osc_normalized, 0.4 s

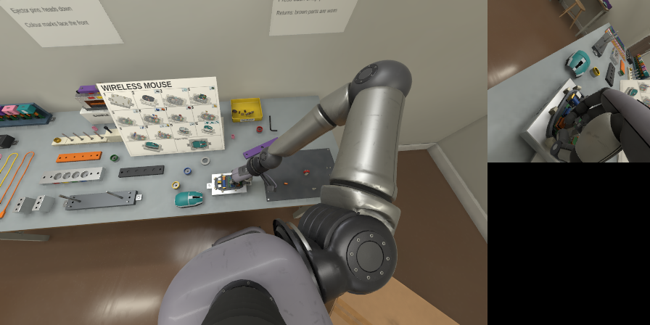R 328 -89 37, 0 0 -100, 25 97 0, 4, tips 15 28 91, 14 54 95, 5 36 62, -8 34 56. Base. Head -20 64. Camera 109 -24 682, 42 -15 -90, -34 -94 0

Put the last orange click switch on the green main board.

[0.003, 0.003, 0.003, 0.000, 0.000, 0.000, 0.91, 0.000, 0.000, 0.000, 0.010, -0.021, -0.023, 0.000, 0.000, 0.000, 0.000, 0.000, 0.000, 0.000, 0.000, 0.000, 0.000, 0.000]
